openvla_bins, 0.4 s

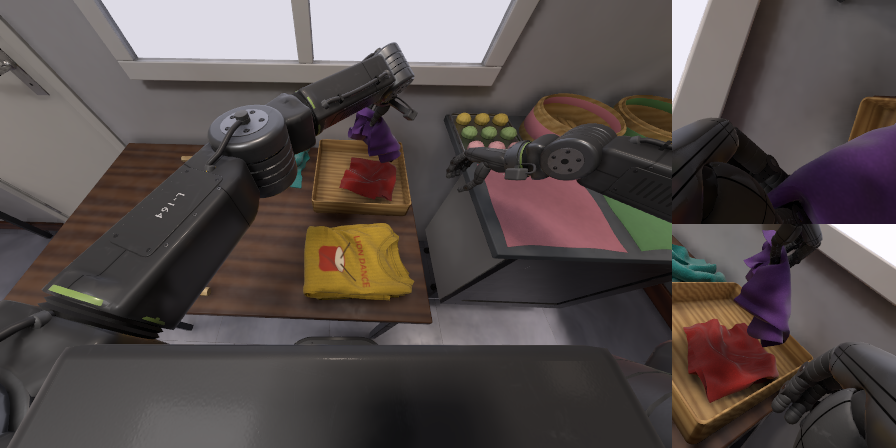R 283 -101 525, -24 50 83, -34 -84 41, 30, tips 13 18 104, 17 60 105, 3 61 105, -10 61 102, -23 63 92. L 103 -283 611, -29 34 89, -46 77 -44, 0, tips 15 -31 104, 19 -44 106, 4 -42 106, -11 -39 102, -23 -40 92. Base. Head 0 58. Camera 1336, 0 -53 -85

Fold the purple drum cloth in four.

126 118 131 120 126 156 96 128 128 128 128 128 128 128 128 128 128 128 128 128 128 128 120 128 129 122 137 107 0 128 128 128 128 128 128 128 128 128 128 128 128 128 128 128 128 128 128 128 128
